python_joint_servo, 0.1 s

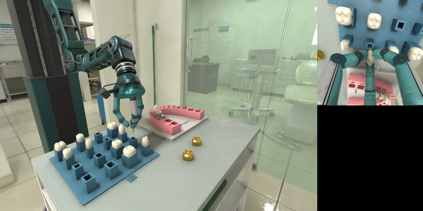R joints -2 10 97 -19 -71 -151, 497 -21 94, 0 0 -100, -89 45 -1, 12, tips 0 -13 152, 12 7 153, -14 8 152. Torso joints 825. Base. Camera 875 -359 321, -58 75 -32, 79 61 -2
arm.servo_j([-0.033, 0.170, 1.687, -0.335, -1.234, -2.634])
arm.gripper.move(0.012)
arm.move_thumb(0.000, -0.013, 0.152)
arm.move_index(0.012, 0.007, 0.153)
arm.move_middle(-0.014, 0.008, 0.152)
torso.move(0.825)
base.move(0.000, 0.000, 0.000)

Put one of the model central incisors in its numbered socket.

arm.servo_j([-0.084, 0.180, 1.824, -0.347, -1.387, -2.646])
arm.gripper.move(0.000)
arm.move_thumb(0.000, -0.003, 0.147)
arm.move_index(-0.002, -0.001, 0.145)
arm.move_middle(-0.001, 0.001, 0.145)
